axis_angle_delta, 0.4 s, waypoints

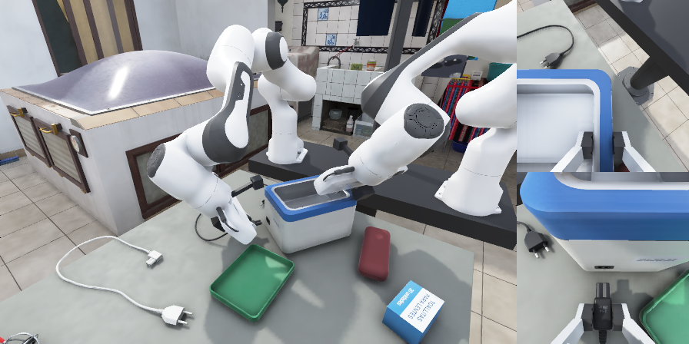R 656 -142 46, -54 39 -74, 58 81 0, 19. L 485 36 119, -35 -49 -80, -81 59 0, 20. Camera 1096 179 475, -74 -49 -46, -55 84 -1

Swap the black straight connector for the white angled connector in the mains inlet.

right position: -2.2 -3.4 -1.2; rotation: -0.91 0.07 -0.41 0.1; gripper: 0.0
left position: -0.1 0.0 0.0; rotation: -0.37 -0.13 -0.92 0.1; gripper: 0.0
